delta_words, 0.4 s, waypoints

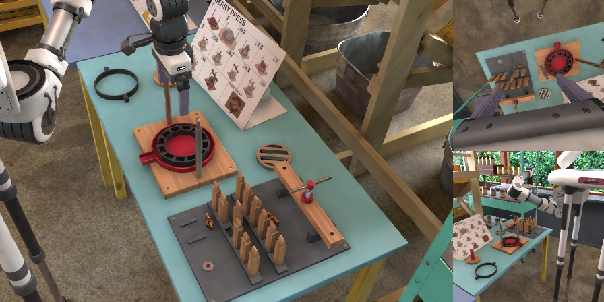R -97 721 852, 0 100 0, -44 0 90, 110. Base. Camera 1135, 2 73 69, 100 -3 0

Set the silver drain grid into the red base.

R right 29 down 26 away 21 ccw 15 close 54 B500500500
